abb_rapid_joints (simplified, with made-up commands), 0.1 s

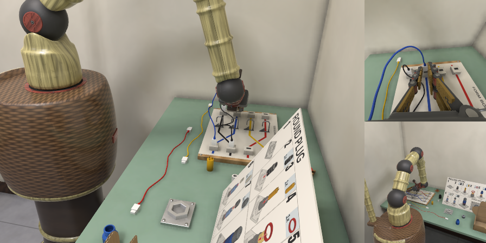R joints 5 44 26 93 89 57 20, 629 185 70, 21 82 -53, 97 -25 0, 15. Torso joints 254. Camera 468 -887 531, -4 89 -45, 100 4 0
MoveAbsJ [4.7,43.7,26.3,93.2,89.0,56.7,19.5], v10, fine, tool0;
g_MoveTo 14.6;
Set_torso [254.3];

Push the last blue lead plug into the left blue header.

MoveAbsJ [4.6,44.4,26.5,92.7,89.3,56.6,19.2], v40, fine, tool0;
g_MoveTo 0.1;
